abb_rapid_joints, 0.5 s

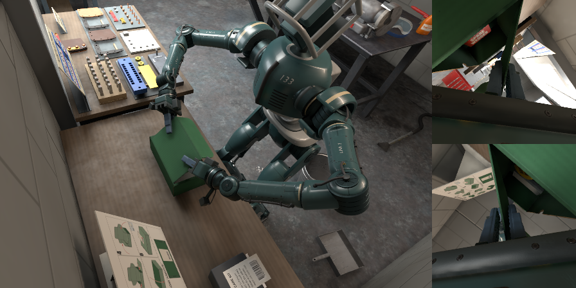R joints 64 56 -78 111 -63 26 -104, 474 -64 905, 29 88 -37, -63 -12 -77, 16. L joints 107 50 -133 107 -154 -24 3, 478 77 906, 24 -91 -34, 65 -11 75, 8. Torso joints 311. Base. Camera 740 542 1647, -40 -50 -77, -86 49 13
T_ROB_R: MoveAbsJ [64.1,56.3,-77.7,110.6,-62.6,25.7,-104.0], vmax, fine, tool0;
T_ROB_R: g_MoveTo 16.4;
T_ROB_L: MoveAbsJ [106.5,49.8,-132.7,106.9,-154.4,-23.5,3.4], vmax, fine, tool0;
T_ROB_L: g_MoveTo 8.5;
Set_torso [311.4];
Set_base [0.0,0.0,0.0];

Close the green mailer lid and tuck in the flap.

T_ROB_R: MoveAbsJ [62.4,60.5,-74.6,112.4,-59.2,28.3,-107.8], vmax, fine, tool0;
T_ROB_R: g_MoveTo 20.2;
T_ROB_L: MoveAbsJ [106.1,49.8,-132.3,107.3,-154.3,-22.9,2.2], vmax, fine, tool0;
T_ROB_L: g_MoveTo 0.0;
Set_base [0.2,-0.2,0.0];
